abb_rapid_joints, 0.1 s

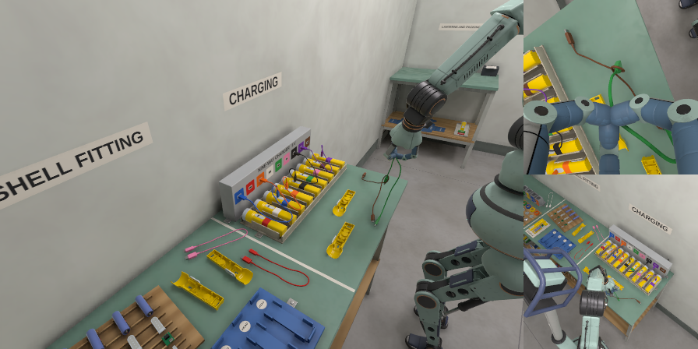R joints -38 6 126 -37 50 -59, 330 145 203, 21 -31 -93, -51 77 -38, 0, tips 0 -6 133, 7 3 131, -7 2 131. Torso joints 268. Base. Camera 194 1087 679, 52 -67 -53, -81 -59 -4
MoveAbsJ [-38.1,6.1,125.7,-36.8,49.6,-59.5], vmax, fine, tool0;
g_MoveTo 0.0;
Set_thumb [0.0,-5.7,133.0];
Set_index [7.2,3.2,131.2];
Set_middle [-7.0,2.4,131.4];
Set_torso [268.1];
Set_base [0.0,0.0,0.0];

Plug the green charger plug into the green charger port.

MoveAbsJ [-37.9,3.4,129.3,-39.7,45.2,-67.1], vmax, fine, tool0;
Set_thumb [0.0,3.3,124.8];
Set_index [-4.6,-2.2,122.4];
Set_middle [5.9,-3.7,121.2];
Set_base [0.0,0.1,0.0];
